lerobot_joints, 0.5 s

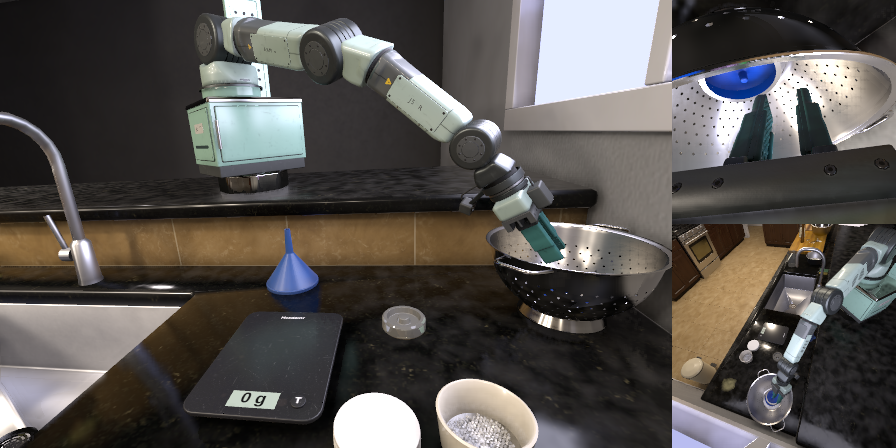R joints -11 98 22 35 -15 15 2, 701 231 100, 48 32 -82, -28 94 20, 26. Camera 909 -370 315, -78 56 -27, 60 80 -6
{"j1.pos": -11.2, "j2.pos": 98.4, "j3.pos": 21.6, "j4.pos": 35.2, "j5.pos": -15.4, "j6.pos": 14.6, "j7.pos": 2.5, "grip.pos": 28}

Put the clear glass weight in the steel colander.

{"j1.pos": -8.8, "j2.pos": 76.4, "j3.pos": 10.1, "j4.pos": 70.6, "j5.pos": -14.3, "j6.pos": 2.4, "j7.pos": 10.4, "grip.pos": 41}
